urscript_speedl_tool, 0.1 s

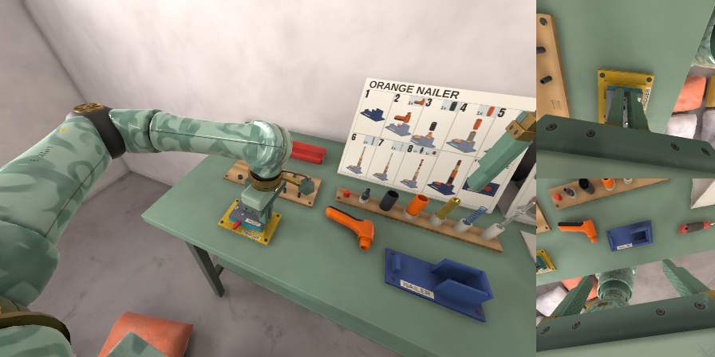R 321 170 154, 0 100 -1, 92 -1 -40, 110. L -6 400 288, -1 100 0, -52 -1 -85, 8. Base. Head 24 43. Camera 449, 0 69 73, 100 0 0

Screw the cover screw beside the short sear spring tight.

speedl(in_tool([0.000, 0.000, 0.000, 0.00, 0.00, 0.00]), a=5) # right
rq_move(0) # right
speedl(in_tool([0.004, 0.012, 0.005, 0.04, 0.02, 2.04]), a=5) # left
rq_move(243) # left
set_base([0.000, 0.000, 0.00])
set_head([0.00, 0.00])
